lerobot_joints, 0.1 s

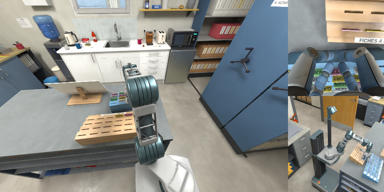R joints -48 36 14 100 1 66 -38, 540 196 144, 1 -1 -100, 65 76 0, 21, tips 0 -20 158, 20 0 158, 0 20 158, -20 0 158. Torso joints 589. Base. Camera 21 156 704, 71 -6 -70, -9 -100 0
{"j1.pos": -47.5, "j2.pos": 35.7, "j3.pos": 13.7, "j4.pos": 99.7, "j5.pos": 1.0, "j6.pos": 66.2, "j7.pos": -38.4, "grip.pos": 13, "thumb_x.pos": 0.0, "thumb_y.pos": -19.7, "thumb_z.pos": 157.8, "index_x.pos": 20.3, "index_y.pos": 0.0, "index_z.pos": 157.6, "middle_x.pos": 0.0, "middle_y.pos": 20.4, "middle_z.pos": 157.7, "ring_x.pos": -19.9, "ring_y.pos": 0.0, "ring_z.pos": 157.8, "t1.pos": 588.7, "forward.pos": 0.0, "left.pos": 0.0, "turn_left.pos": 0.0}

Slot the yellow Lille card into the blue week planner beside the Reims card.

{"j1.pos": -52.1, "j2.pos": 34.8, "j3.pos": 13.0, "j4.pos": 102.5, "j5.pos": -0.4, "j6.pos": 64.5, "j7.pos": -30.6, "grip.pos": 13, "thumb_x.pos": 0.0, "thumb_y.pos": -19.6, "thumb_z.pos": 157.8, "index_x.pos": 20.2, "index_y.pos": 0.0, "index_z.pos": 157.6, "middle_x.pos": 0.0, "middle_y.pos": 20.3, "middle_z.pos": 157.8, "ring_x.pos": -19.7, "ring_y.pos": 0.0, "ring_z.pos": 157.8, "t1.pos": 588.7, "forward.pos": 0.0, "left.pos": 0.0, "turn_left.pos": 0.0}
